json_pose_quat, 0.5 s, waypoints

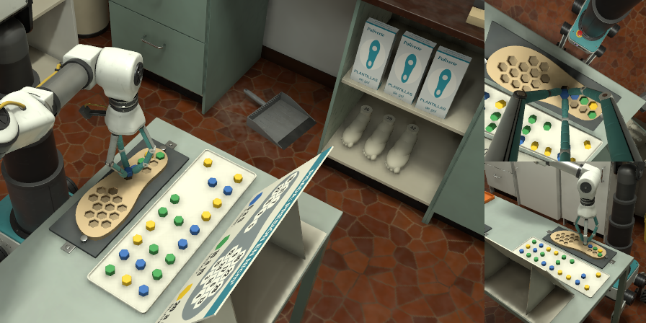R 347 -14 46, 1 0 -100, 0 100 0, 15, tips 0 -15 199, 11 6 199, -11 6 199. Camera 979 -755 1143, -29 61 -74, 86 51 9
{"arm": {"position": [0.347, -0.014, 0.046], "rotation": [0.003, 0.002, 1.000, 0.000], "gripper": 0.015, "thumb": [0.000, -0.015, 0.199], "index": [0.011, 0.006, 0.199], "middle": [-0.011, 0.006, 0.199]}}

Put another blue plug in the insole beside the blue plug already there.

{"arm": {"position": [0.345, -0.015, 0.042], "rotation": [0.001, 0.001, 1.000, -0.001], "gripper": 0.000, "thumb": [0.000, -0.008, 0.197], "index": [0.001, 0.000, 0.196], "middle": [-0.002, 0.001, 0.196]}}
